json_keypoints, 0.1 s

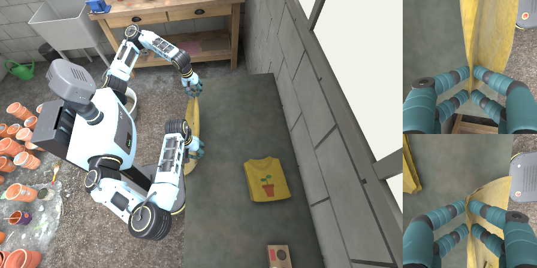R 408 -125 1017, 18 -3 -98, -97 15 -18, 0, tips 18 -10 129, 19 6 127, -19 8 129, -19 -8 128. L 453 233 1017, 17 -3 -98, -97 15 -18, 0, tips 19 10 129, 19 -6 128, -19 -8 128, -19 8 129. Base. Camera 466 -496 1805, -2 51 -86, 98 -14 -11
{"right": {"points": [386.6, -121.1, 1134.9, 418.1, -126.0, 1018.8, 398.7, -123.1, 1015.1], "thumb": [18.5, -9.8, 128.7], "index": [18.6, 5.9, 127.3], "middle": [-18.6, 8.2, 128.5], "ring": [-18.6, -7.7, 128.1]}, "left": {"points": [432.7, 236.4, 1134.9, 443.8, 234.8, 1015.0, 463.2, 231.8, 1018.5], "thumb": [18.9, 9.6, 128.8], "index": [18.6, -5.6, 127.6], "middle": [-18.6, -7.8, 128.4], "ring": [-18.6, 7.7, 128.6]}, "base": [0.0, 0.0, 0.000]}

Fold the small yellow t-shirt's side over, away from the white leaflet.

{"right": {"points": [406.0, -125.8, 1134.6, 441.5, -130.8, 1019.7, 422.2, -127.9, 1015.3], "thumb": [18.5, 14.0, 114.7], "index": [18.6, -24.8, 104.4], "middle": [-18.6, -25.6, 103.5], "ring": [-18.6, 25.5, 103.0]}, "left": {"points": [454.2, 231.7, 1135.5, 469.3, 230.0, 1016.0, 488.7, 227.0, 1020.2], "thumb": [18.8, -14.3, 113.9], "index": [18.6, 25.3, 103.6], "middle": [-18.6, 26.1, 102.4], "ring": [-18.6, -26.1, 102.6]}}
